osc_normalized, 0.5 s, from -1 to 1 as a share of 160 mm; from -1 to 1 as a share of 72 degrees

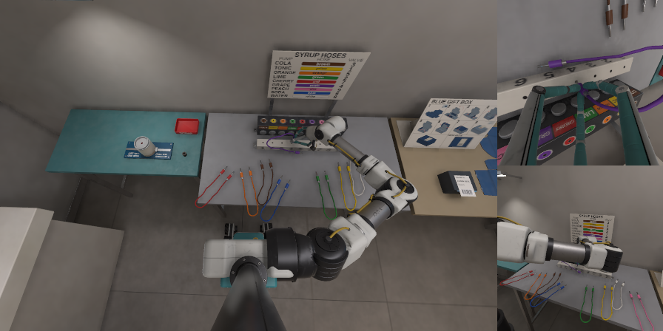R 613 -265 82, 23 42 -88, 56 68 47, 8, tips 0 -5 197, 11 7 198, -10 7 198. Base. Head 0 68. Camera 32 -10 1145, 37 0 -93, 0 -100 0

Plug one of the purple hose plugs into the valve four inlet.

[-0.001, 0.001, -0.033, 0.000, 0.000, 0.000, 0.87, 0.000, 0.000, 0.000, 0.000, 0.000, 0.000, 0.000, 0.000, 0.000, 0.000, 0.000, 0.000, 0.000, 0.000]
